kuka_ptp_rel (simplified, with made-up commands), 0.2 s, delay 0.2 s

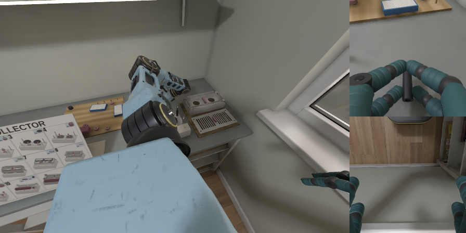R joints 108 22 -87 99 108 -97 -12, 411 -21 275, 0 0 -100, 0 100 0, 112, tips 19 -66 131, 19 66 131, -19 66 131, -19 -66 131. L joints 32 91 -71 74 73 -101 -118, 132 673 49, -81 22 -55, 25 97 1, 0, tips 18 4 131, 19 -8 131, -19 -13 131, -19 13 131. Torso joints 700. Base. Head 72 49. Camera 77 77 578, 20 63 -75, 95 -30 0

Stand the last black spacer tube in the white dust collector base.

R: PTP_REL {A1 0.00, A2 -0.04, A3 0.00, A4 -0.10, A5 0.01, A6 -0.03, A7 -0.05}
L: PTP_REL {A1 7.92, A2 10.37, A3 -8.24, A4 4.73, A5 10.49, A6 12.02, A7 -3.36}
